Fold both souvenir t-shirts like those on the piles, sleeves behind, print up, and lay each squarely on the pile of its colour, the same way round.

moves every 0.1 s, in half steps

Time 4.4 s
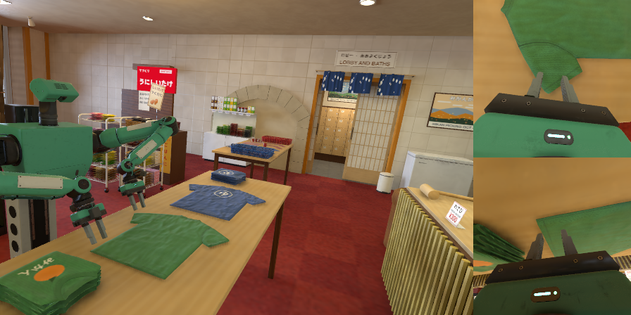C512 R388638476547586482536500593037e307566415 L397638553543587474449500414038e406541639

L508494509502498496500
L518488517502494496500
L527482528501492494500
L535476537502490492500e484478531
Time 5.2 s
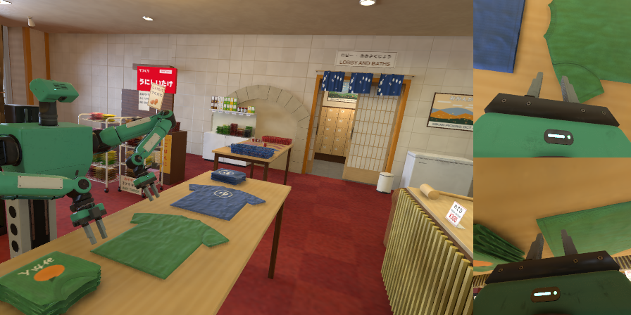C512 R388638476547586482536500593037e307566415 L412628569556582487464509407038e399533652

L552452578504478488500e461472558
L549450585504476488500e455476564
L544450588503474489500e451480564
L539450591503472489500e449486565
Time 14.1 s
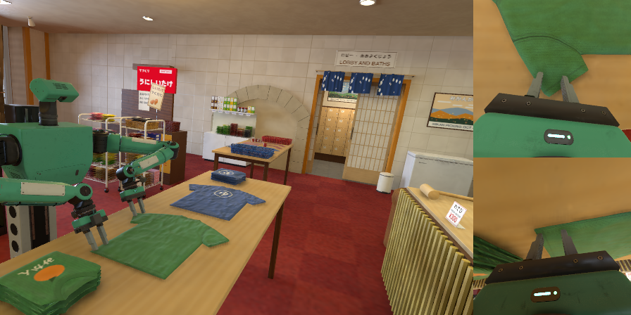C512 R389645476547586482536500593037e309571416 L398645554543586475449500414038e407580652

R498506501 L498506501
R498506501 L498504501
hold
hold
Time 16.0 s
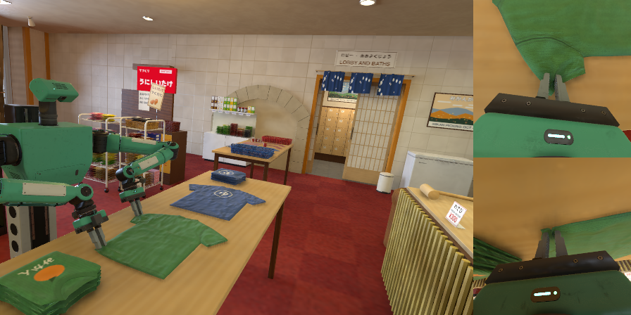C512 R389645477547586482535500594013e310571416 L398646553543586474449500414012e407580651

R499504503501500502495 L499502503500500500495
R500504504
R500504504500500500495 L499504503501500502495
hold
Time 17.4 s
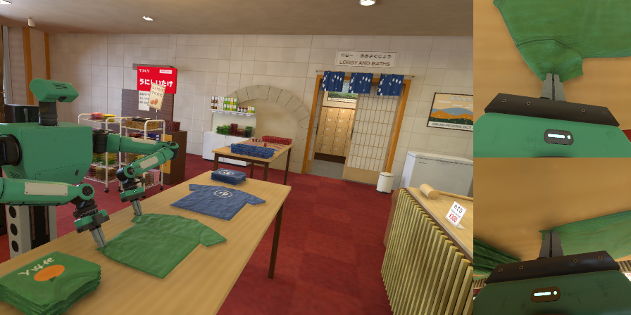C512 R390645478547587482535500594002e311571417 L398646553542587475449500414003e407580652

R493486504503500505500 L495484503505500504500e504482495
R488478507504500507500 L489478505503500505500e503476498
R483480506503500508500 L484478505504500507500e503478498
R480488506504500510500 L481484507507500512500
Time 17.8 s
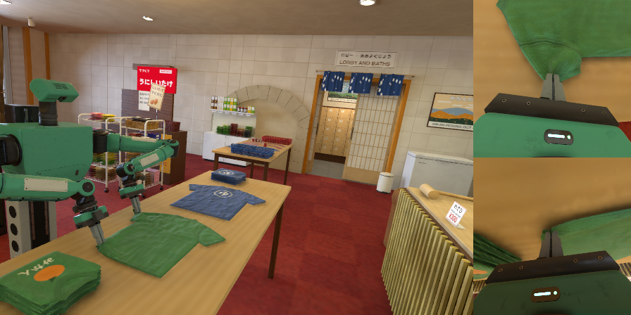C512 R387642479542590484535500594002e311568417 L395642555538590478449500414003e407576651

R475490509506500513500 L475486509510498515500
R468492513506500513500 L469486510508498516500
R460494516504500514500 L462488515508498516500
R454494517504500514500 L457490518510498515500
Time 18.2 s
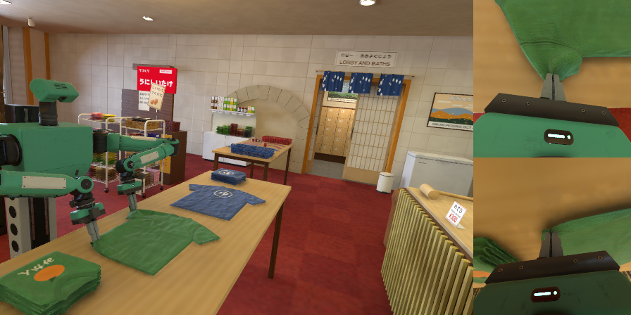C512 R380640482533594488535500594002e310566416 L389639557527595484450500413003e408574650

R446494520506500513500 L449492520510498515500
R443496522506500513500 L445494521510498515500
R438498522504500514500 L441494523509498514500e504496491
R438498522503500512500 L441496523509498514500e504494488
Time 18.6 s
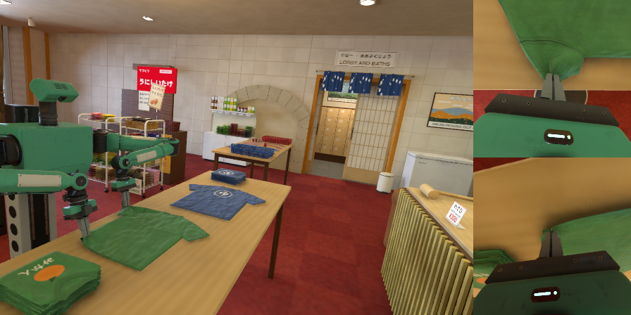C512 R368640487523597491535500594002e308566415 L377638561517598491452500412003e408573648

R449498520504502510500 L451498519507500512500
R464500514 L465500512505500508500
R481500507502500503500 L481500507
hold
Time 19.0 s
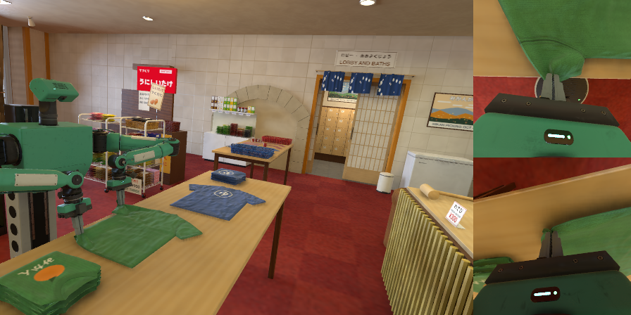C512 R361640489520598493535500594002e306566414 L371638564512599494452500412003e409573647

hold
hold
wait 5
R498494501500500504500 L502488499501500502500
R502490499503500508500 L505474497502498506500
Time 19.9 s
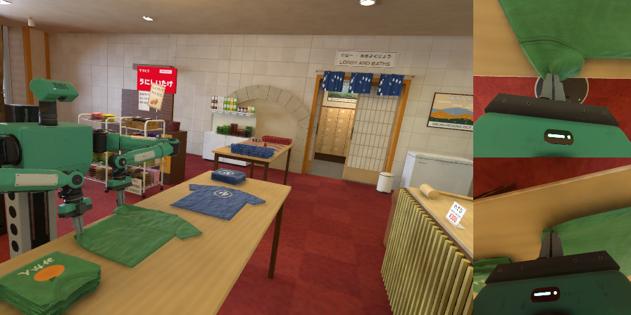C512 R361640489518598493535500594002e307565414 L371637564512599494452500412003e409573647

R506486498505500511500 L513460494505496511500
R510482496506500517500 L519450493509496514500
R514480496508500521500 L527446490510496515500
R516480495509500522500e516488511 L534446486508494516500
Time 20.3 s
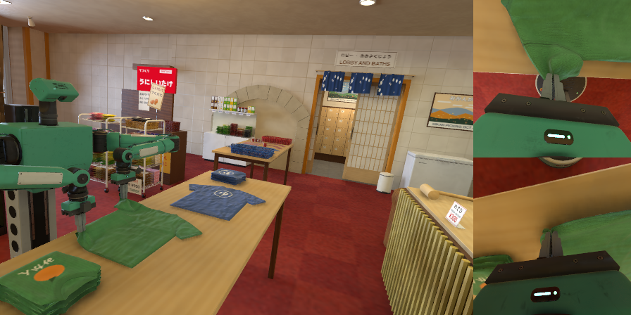C512 R364636488506600498535500594002e308564415 L375628562502600499455500411003e409567648

R519480493508500524500 L543450482509492518500
R521480492508500524500 L549456481509492518500e503480489
R524484492509500522500 L555464479509494518500e504482483
R525488491509500522500 L559472477508494516500
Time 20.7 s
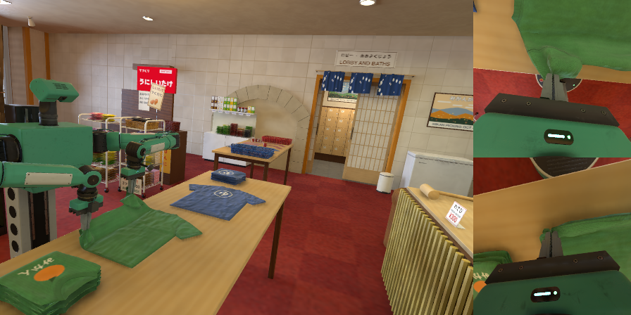C512 R369633487489599505535500594002e312562418 L386618558488599505460500409003e409563646

R527490490509500522500 L561480476508492516500
R529492489508500524500 L564486474507492519500
R527498490507500522500 L565494476507492519500
R527502490508500521500 L563500477506492517500
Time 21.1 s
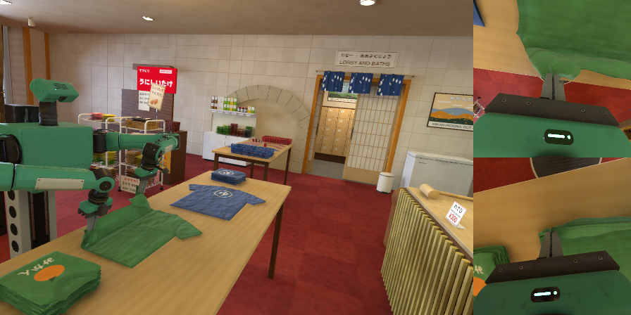C512 R375631484471595511535500594002e319564422 L400615552473596510465500406003e411564639

R524504490508500521500 L559506477507492515500
R521504492507500519500 L551510480506494513500
R516506495504500514500 L537512484505496511500
R510504496504500510500 L526510488503496508500
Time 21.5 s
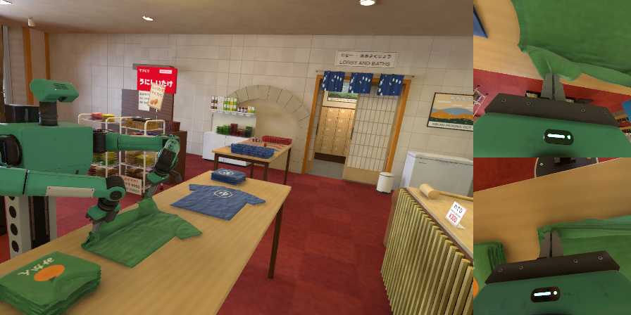C512 R380633483458590516535500594002e325568426 L412617548462592512469500405003e412567631

R503500498 L513504494
hold
hold
hold
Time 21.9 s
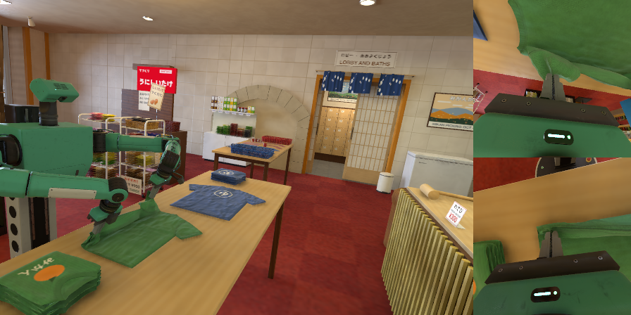C512 R381633482457589517535500594002e325568427 L414618547461591512470500405003e412568630

L498500501
hold
Le500494496
Re505498504
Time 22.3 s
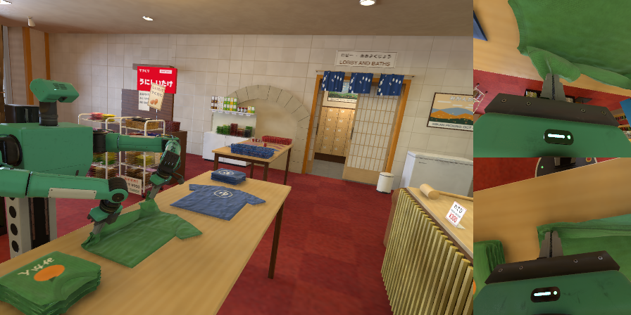C512 R381633482457589517535500594002e325569427 L414619547461591512470500405003e412567630

L498498501
hold
hold
hold
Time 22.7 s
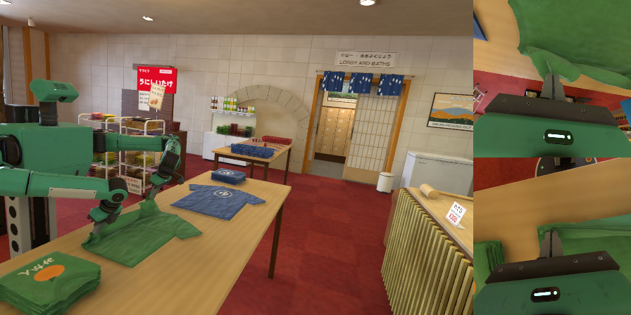C512 R381633482457589517535500594002e325568427 L414619547461591512470500405003e412566630

hold
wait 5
R498504501500500504500 L500506500502500503500
R498508501504500510500 L503516498503498508500
R500514500505498516500 L510528496503498512500
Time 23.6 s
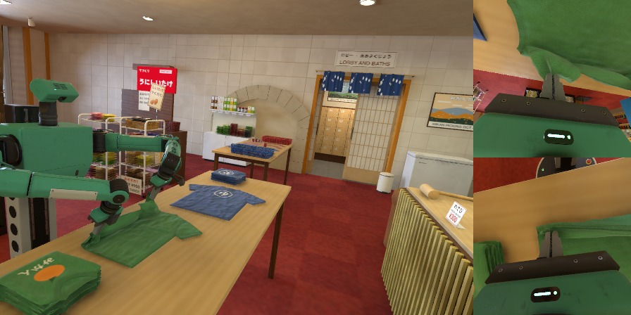C512 R381634482454587518535500594002e327569428 L414620547458590513470500404003e412567629

R499518498507500519500 L513534494503496517500
R500518500507500519500 L513538494506496520500
R502516499507500519500 L513538494507496519500
R502514499507500519500 L515538493506496517500
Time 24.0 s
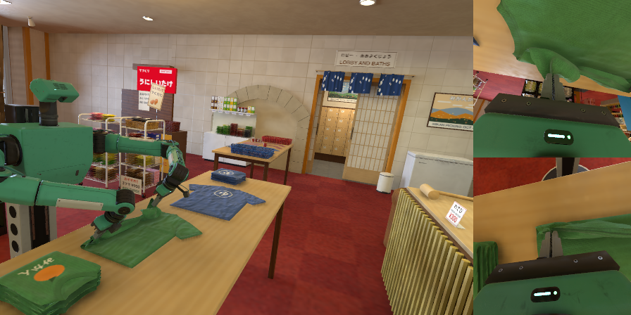C512 R381638482442578522535500594002e331574432 L418628546446583515473500404003e413574623

R502514499507500519500 L517536494505496518500
R502512499507500519500e525520529 L517536494505496518500
R503510498506500517500e533510534 L517536494505496518500
R506510498506498517500e531502537 L517534494506496520500
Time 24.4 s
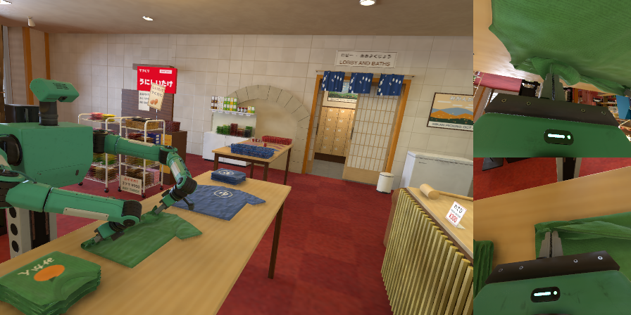C512 R383641482431568526535500594002e336578437 L422637544434573516476500403003e413581615

R508508497505498516500 L517532494505496518500e494526442
R507504496503500512500 L515524493504496514500e492514450
R501502497504500510500e518508524 L508514495503498508500e494508461
L502506499e499504472
